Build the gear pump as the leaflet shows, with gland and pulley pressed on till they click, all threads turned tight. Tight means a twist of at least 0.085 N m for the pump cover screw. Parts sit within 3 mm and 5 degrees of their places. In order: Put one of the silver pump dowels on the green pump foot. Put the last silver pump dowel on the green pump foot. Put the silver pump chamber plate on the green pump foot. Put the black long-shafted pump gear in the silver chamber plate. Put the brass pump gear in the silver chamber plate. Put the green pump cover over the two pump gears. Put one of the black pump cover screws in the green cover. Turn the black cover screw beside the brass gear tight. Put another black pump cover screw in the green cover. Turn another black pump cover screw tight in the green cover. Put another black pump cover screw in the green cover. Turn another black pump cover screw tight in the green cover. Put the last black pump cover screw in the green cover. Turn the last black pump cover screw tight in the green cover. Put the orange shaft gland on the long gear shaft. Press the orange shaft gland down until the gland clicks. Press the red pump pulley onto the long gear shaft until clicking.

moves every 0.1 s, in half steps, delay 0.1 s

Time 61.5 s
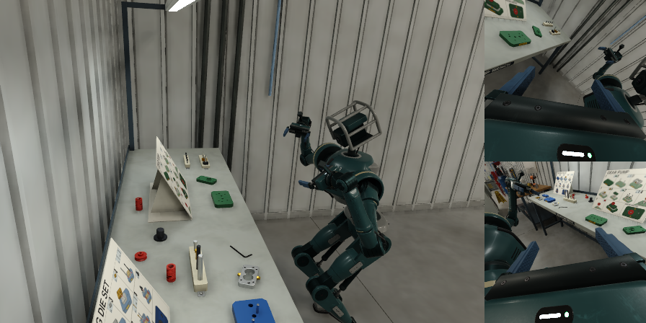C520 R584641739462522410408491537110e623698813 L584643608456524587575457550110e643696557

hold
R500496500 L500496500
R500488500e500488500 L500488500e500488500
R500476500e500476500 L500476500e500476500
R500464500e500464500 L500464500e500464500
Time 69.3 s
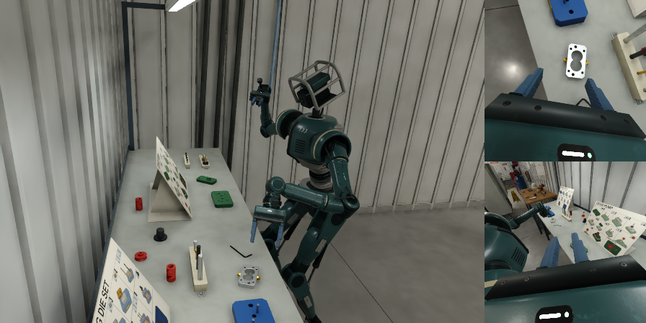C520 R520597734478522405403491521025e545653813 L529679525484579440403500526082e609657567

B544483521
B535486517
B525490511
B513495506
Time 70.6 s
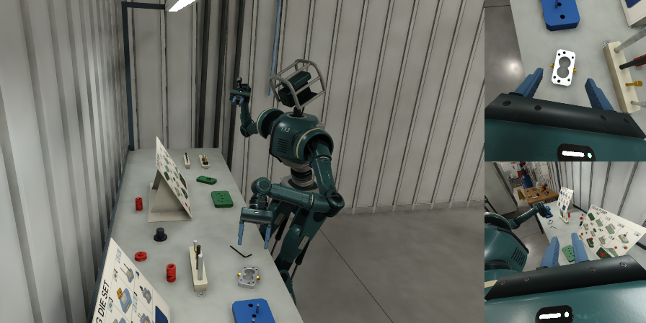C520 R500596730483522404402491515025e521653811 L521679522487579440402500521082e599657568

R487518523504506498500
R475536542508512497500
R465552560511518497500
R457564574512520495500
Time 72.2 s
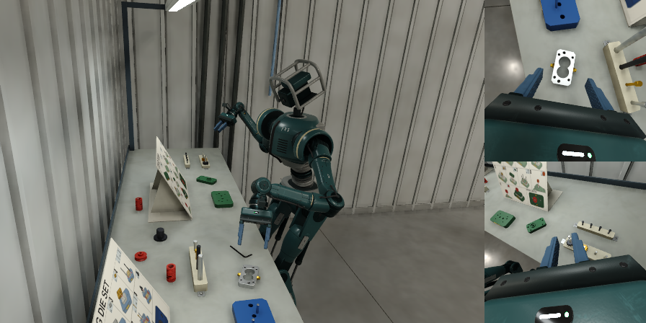C520 R471655788441558444430497571025e555676803 L521679522487579440402500521082e599658568

R460586574509534487500
R459588573508534488500
R460588569506534487500
R458584559505532488500
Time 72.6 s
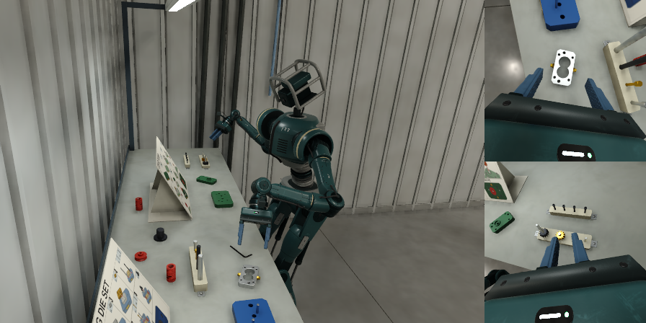C520 R462674803436567462448499586025e557677801 L521679522487579440402500521082e599658568

R459576546504530490500
R466554526502522491500
R475532510501514496500
R486514501501508499500
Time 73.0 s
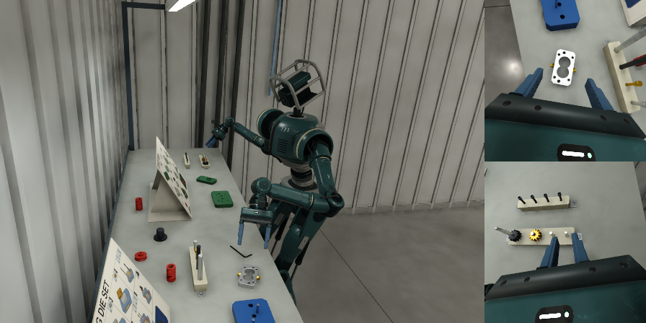C520 R456686810435572474462500593025e556678801 L521679522487579440402500521082e599658568

hold
hold
hold
R496506496
R493514493
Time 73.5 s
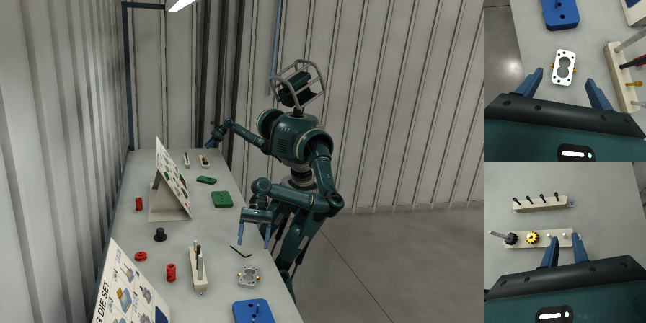C520 R455687810435572475464500593025e555678801 L521679522487579440402500521082e599658568

R487528491
R481538488
R478540488
R480532490
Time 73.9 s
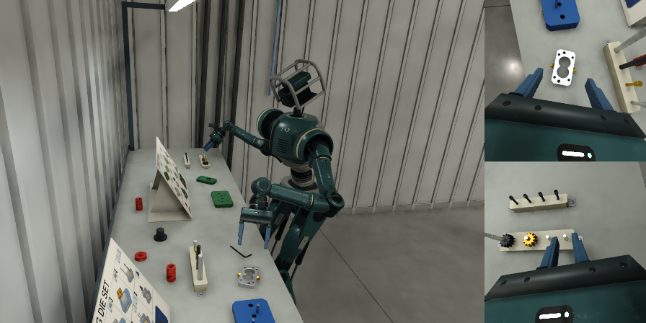C520 R452694808435572475464500593025e554680799 L521679522487579440402500521082e599658568

R485520492
R490512496
R494506497
hold
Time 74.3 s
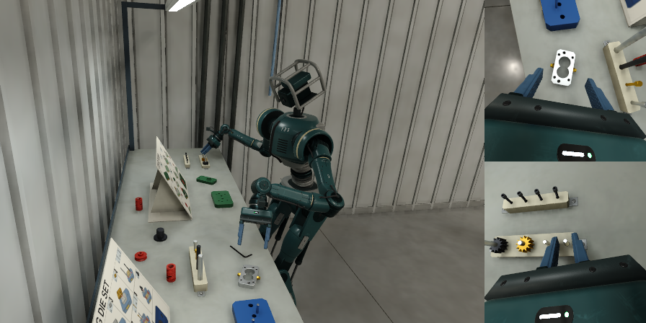C520 R449698806435572475464500593025e553681798 L521679522487579440402500521082e599658568

hold
R500498500500500500475
hold
hold
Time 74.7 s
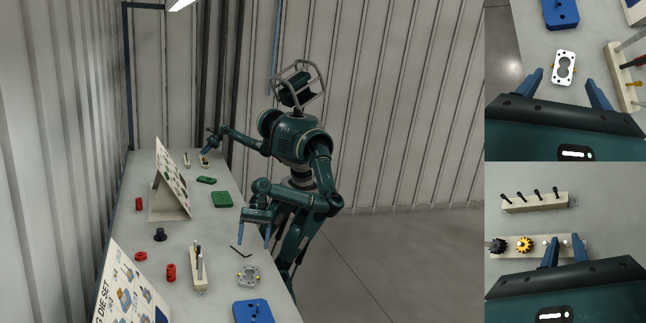C520 R449698806435572475464500593017e553681798 L521679522487579440402500521082e599658568

hold
hold
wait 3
R501496501
R501488501
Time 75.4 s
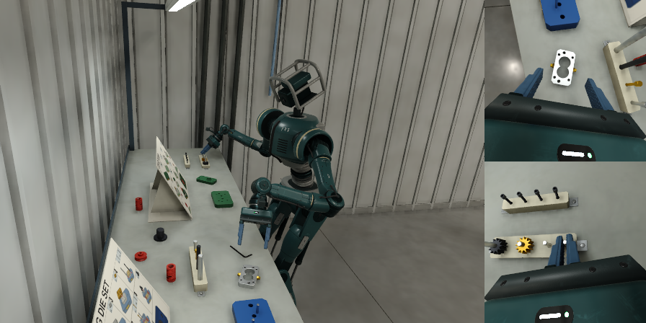C520 R449698806435572475464500593007e553680799 L521679522487579440402500521082e599658568

R500476500
R501464496500498500500
R507446477500490500500e491488510
R516434455500480500500e489486512
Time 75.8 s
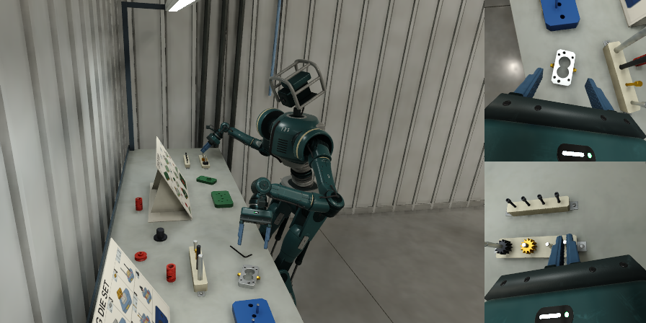C520 R449692806435572474463500593007e552679800 L521679522487579440402500521082e599658568

R520432430500472500500
R522440410500468500500
R522450398499468499500
R520460394499470499500
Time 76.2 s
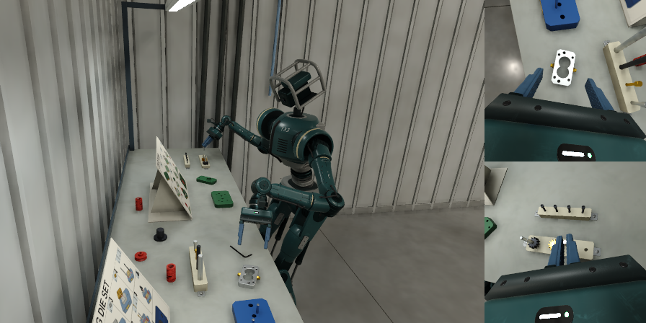C520 R453678790441572462445499584007e549676803 L521679522487579440402500521082e599657568

R518470390500472500500
R518476387500472500500
R517484386499472499500
R515490384497474500500
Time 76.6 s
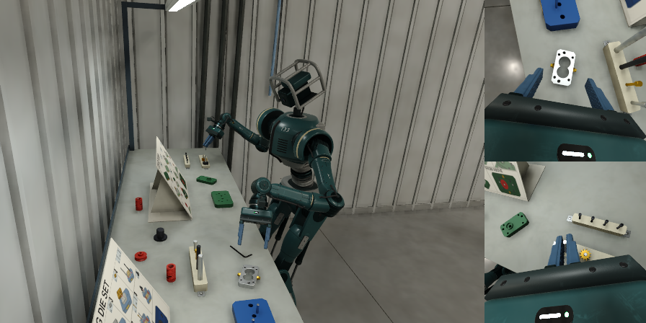C520 R457672767451572452430500571007e545674804 L521679522487579440402500521082e599657568

R514496386497474500500
R515498387499476501500
R515502387499476501500e455492497
R517504386499478501500
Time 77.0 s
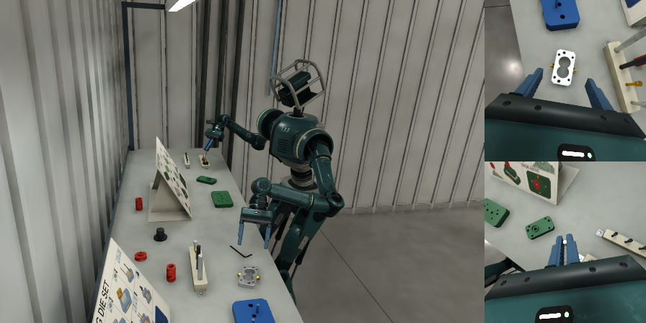C520 R460671743460572443418500557007e536672805 L521679522487579440402500521082e599657568

R517508386499480499500
R520510389499480499500
R521510390497480500500e435496477
R521510390497482500500e434510460
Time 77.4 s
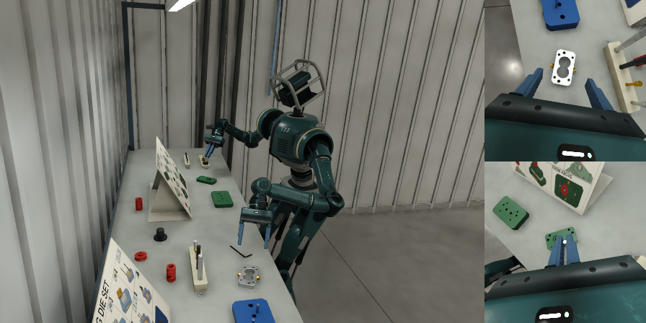C520 R464673720469572438410500544007e523669802 L521679522487579440402500521082e599658568

R524510390499484501500e435522444
R527512390499484501500e440532430
R530512389497484500500e446538419
R531512391497486500500e453538412
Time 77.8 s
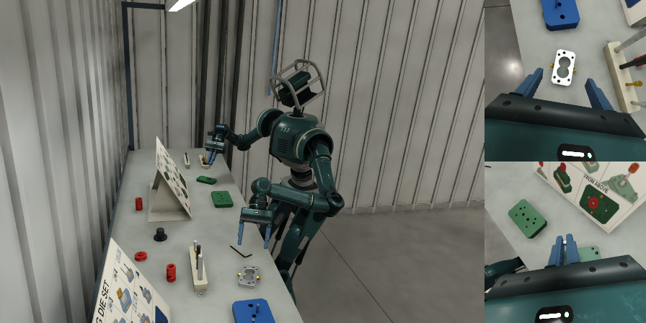C520 R469676697477572435406500533007e511675789 L521679522487579440402500521082e599658568

R533512392500488500500e460536407
R536512395500488500500
R537512396499488501500
R537516396497490500500
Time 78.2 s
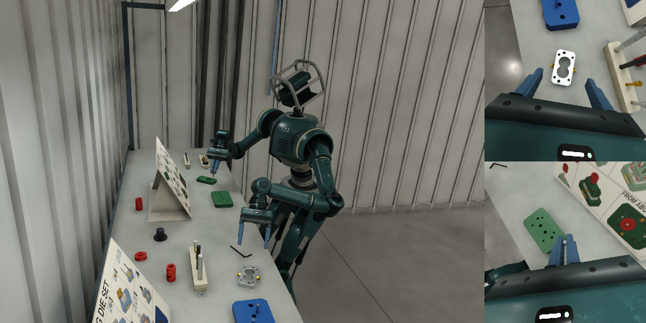C520 R476678675483572433403500524007e504681769 L521679522487579440402500521082e599657568

R540518396499492499500
R540520399500492500500
R536526409499492501500
R533532422
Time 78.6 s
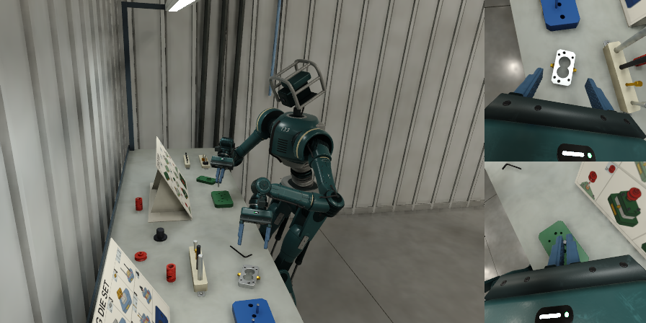C520 R485683653487572432402500518007e502685751 L521679522487579440402500521082e599657568

R521532449499496499500
R510526474
R502516491
hold
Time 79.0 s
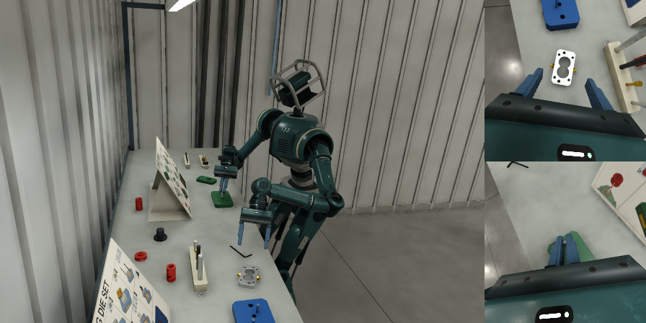C520 R489689644489572431401500515007e504687746 L521679522487579440402500521082e599657568

hold
hold
R499504501
R499508501
R499514501
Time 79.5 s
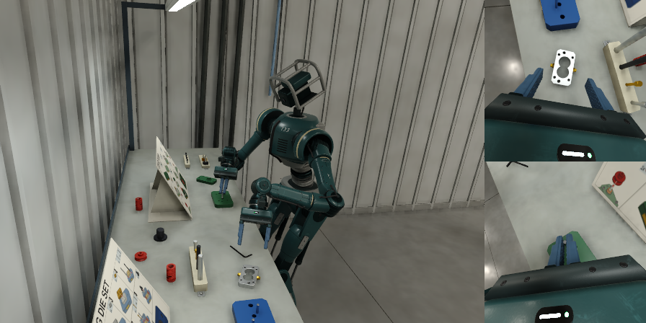C520 R489690644489572431401500516007e504687747 L521679522487579440402500521082e599657568

R500518500
R500518500
R500516500
R500516500
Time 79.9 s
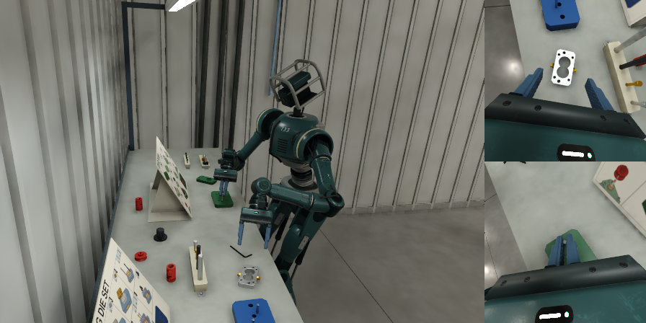C520 R488693644489572431401500516007e505687748 L521679522487579440402500521082e599657568

R500514500e511508502
R500514500
R500510500
R500506500
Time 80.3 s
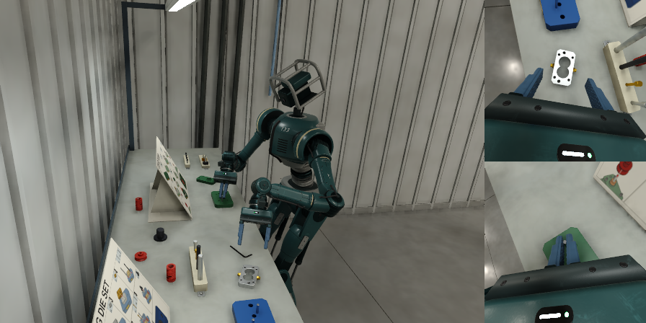C520 R489696644489572431401500516007e507689748 L521679522487579440402500521082e599657568

hold
hold
R499502501501500501515
hold
R500502500500500500500
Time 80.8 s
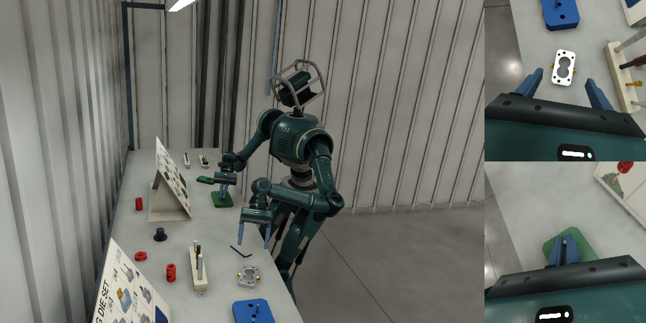C520 R488696644489572431401500516014e507689749 L521679522487579440402500521082e599657568

hold
R500496503
R502490507
R504480517
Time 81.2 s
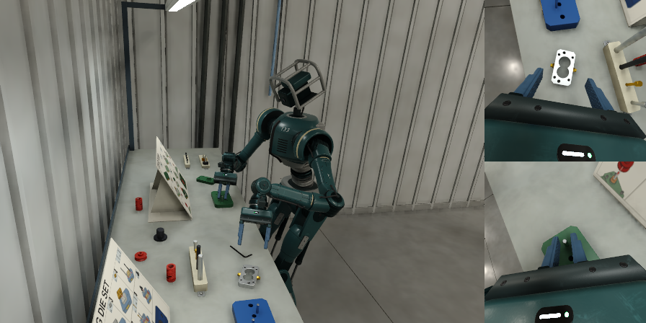C520 R488696644489572431401500516022e507689749 L521679522487579440402500521082e599657568

R504472525
R497462543
R482456565500502500500
R469460582503504500500
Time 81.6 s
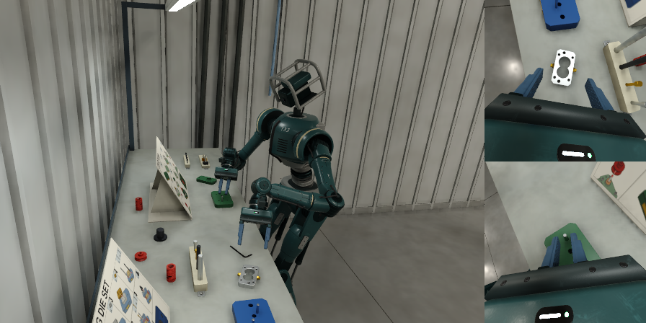C520 R488689651489572431401500516022e505686755 L521679522487579440402500521082e599657568

R460470596503506500500
R456480603503508500500
R456486606501510499500e518474594
R456488606501512499503e526470593
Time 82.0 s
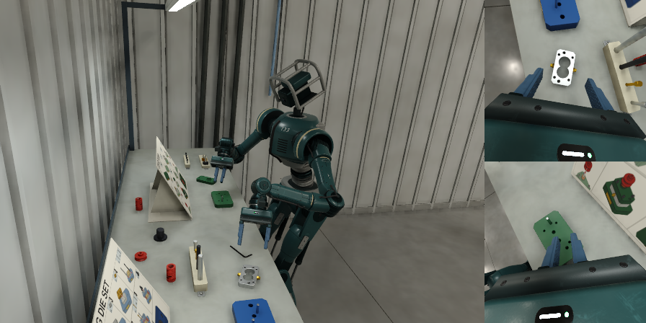C520 R480683672485573433402500521022e506681774 L521679522487579440402500521082e599658568

R458488607500514500500e533462595
R460488610501516501500e539454597
R463488610503518500500e543450593
R466488609501520499500e551446587
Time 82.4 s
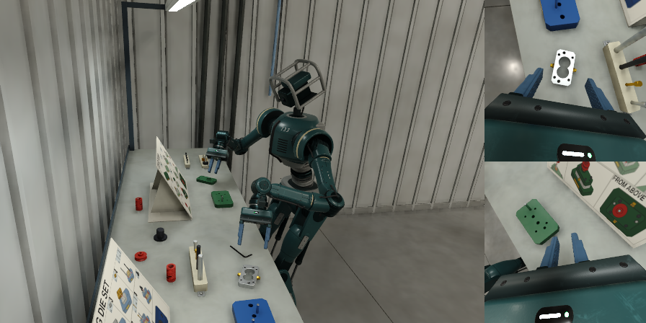C520 R471680695478573435405500531025e513671794 L521679522487579440402500521082e599657568

R469490612501522499500e562446580
R473490613501524499500e570458566
R475490615501526501500e577480545
R478492614501528501500e583506524
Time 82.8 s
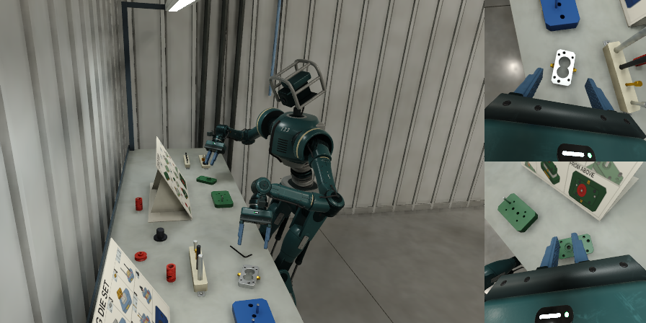C520 R465678718469573439411501546025e528663808 L521679522487579440402500521082e599658568

R481494617503530500500
R484496620501532499500
R488500621501534499500
R489504622501536499500
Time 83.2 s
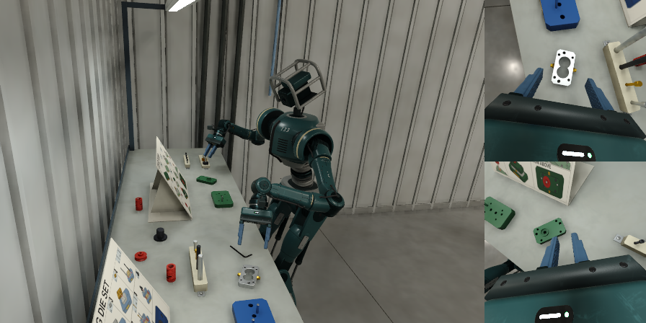C520 R462676740458573446421500562025e541666809 L521679522487579440402500521082e599657568

R492508622501540499500
R495512622500540500500
R496516621500542500500
R498520616501542499500
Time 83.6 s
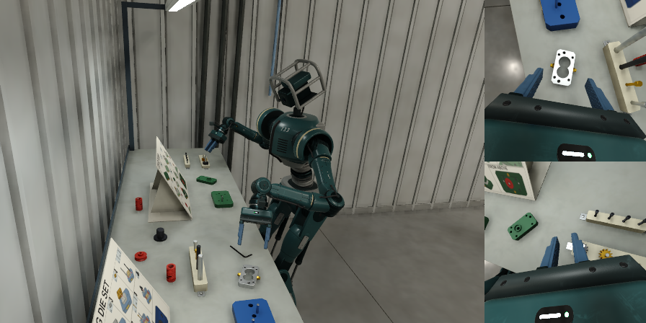C520 R460677768444573461443500582025e557672805 L521679522487579440402500521082e599657568

R497524611501542499500
R497530602500540500500
R491538594500540500500
R488538573500534500500
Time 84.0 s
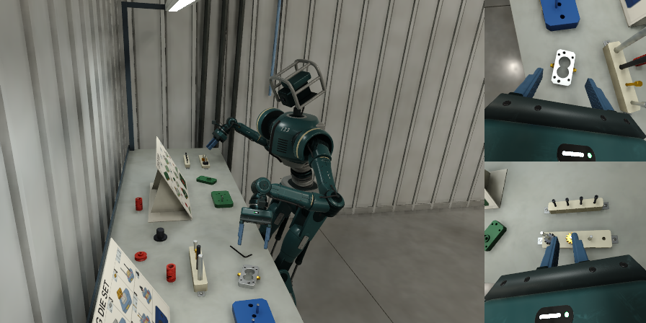C520 R460682790436573479469500595025e563675802 L521679522487579440402500521082e599657568

R485532543500524500500
R488520519500514500500
hold
R499502501
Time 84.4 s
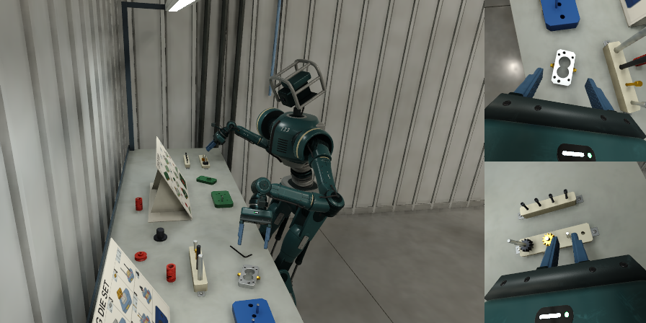C520 R457688798433574489484501599025e563677800 L521679522487579440402500521082e599657568

hold
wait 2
R494512500
R487526499
R477540498500502500500
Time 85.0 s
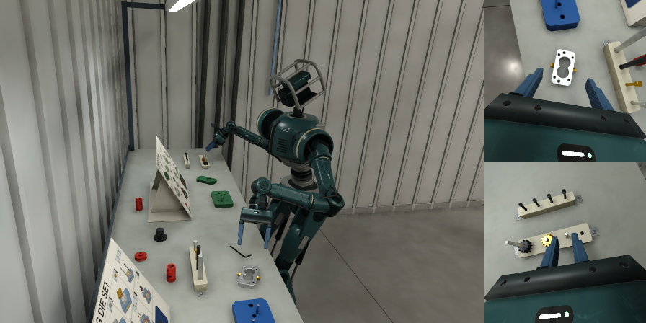C520 R457690798433574489484500599025e562677800 L521679522487579440402500521082e599657568

R471544496
R476536497
R483522498
hold
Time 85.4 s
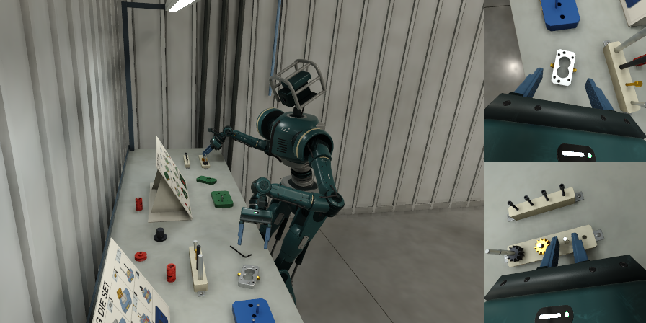C520 R452697798433574489484500599025e560679799 L521679522487579440402500521082e599657568

hold
hold
R500500500500500500475
hold
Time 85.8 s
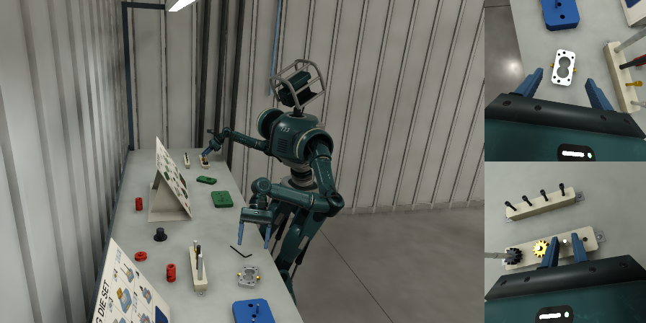C520 R451698798433574489484500599025e559679799 L521679522487579440402500521082e599657568

hold
hold
hold
hold
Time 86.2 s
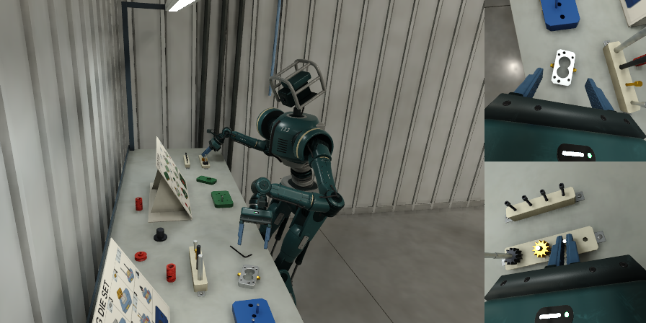C520 R451698798433574489484500599006e559679799 L521679522487579440402500521082e599657568

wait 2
R500494500
R500488500
R500476500
R498466496
R492456476500502500500
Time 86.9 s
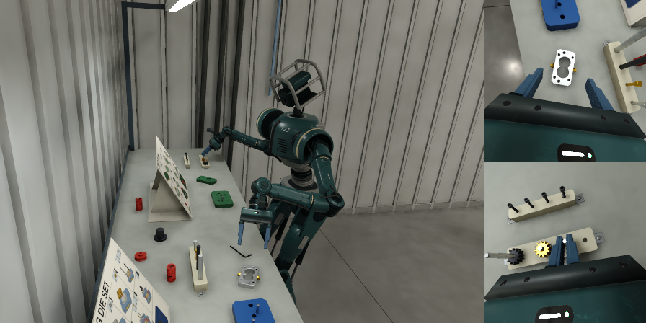C520 R451694798433574489485500599006e558678800 L521679522487579440402500521082e599657568

R483450450500504500500
R475456423500506500500
R474468407500506500500
R478480396499506501500
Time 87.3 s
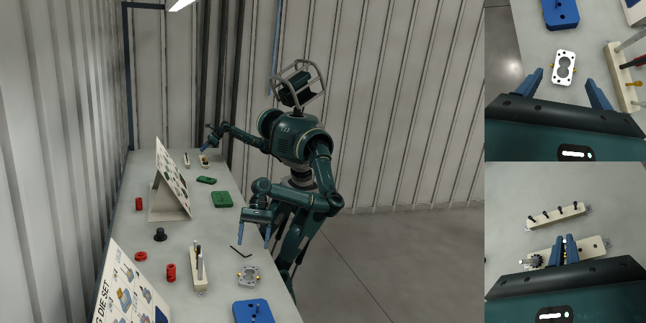C520 R447685786433574492488500599006e549677802 L521679522487579440402500521082e599657568

R483486393499504501500
R489490393497504500500
R493494391
R498498391500502500500
